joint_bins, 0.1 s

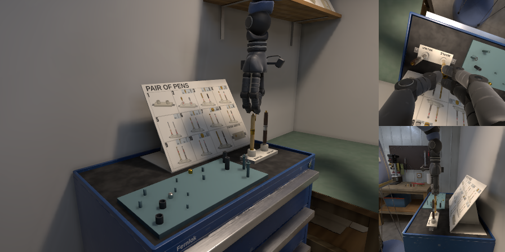R joints 124 54 -125 122 -74 13 59, 640 -351 183, 0 0 -100, -8 100 0, 0, tips 0 -10 177, 15 9 178, -15 9 177. Torso joints 819. Base. Camera 304 400 312, 62 -75 -23, -77 -63 -2

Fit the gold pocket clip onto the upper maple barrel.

127 128 128 128 128 128 128 1 128 128 128 128 128 128 128 128 128 128 128 128 128
